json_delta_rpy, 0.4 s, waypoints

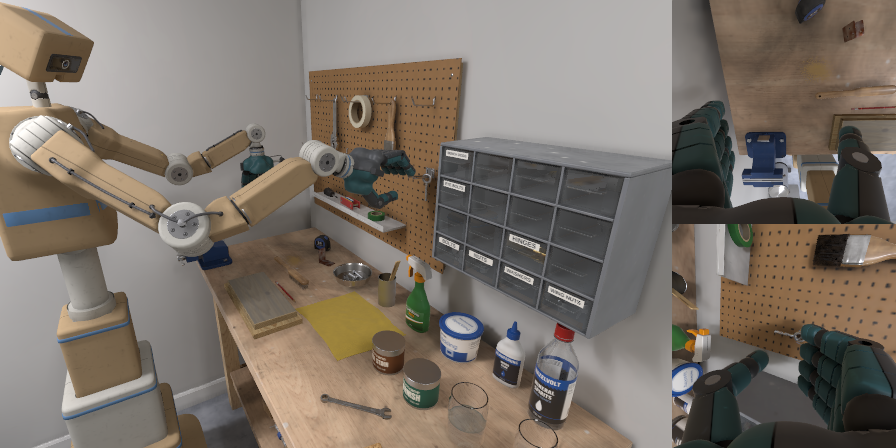R 820 -442 456, 92 12 -37, 35 15 92, 45, tips 0 -36 181, 43 34 184, 14 34 184, -14 34 184, -43 34 184. L 653 242 273, 0 0 -100, 0 -100 0, 156, tips 0 97 180, 43 -93 183, 14 -93 183, -14 -93 183, -43 -93 183. Camera 183 -1260 715, 45 82 -35, 87 -49 -2

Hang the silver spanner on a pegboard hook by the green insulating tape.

{"right": {"position": {"x": -98.8, "y": -63.9, "z": -99.2}, "rotation": {"roll": -12.2, "pitch": 12.6, "yaw": 3.5}, "thumb": {"thumb_x": 0.0, "thumb_y": -0.7, "thumb_z": 0.1}, "index": {"index_x": 0.0, "index_y": 0.8, "index_z": 0.5}, "middle": {"middle_x": 0.0, "middle_y": 0.8, "middle_z": 0.5}, "ring": {"ring_x": 0.0, "ring_y": 0.8, "ring_z": 0.5}, "little": {"little_x": 0.0, "little_y": 0.8, "little_z": 0.5}}, "left": {"position": {"x": 0.7, "y": 0.0, "z": -0.2}, "rotation": {"roll": 0.1, "pitch": -0.1, "yaw": 0.0}}}
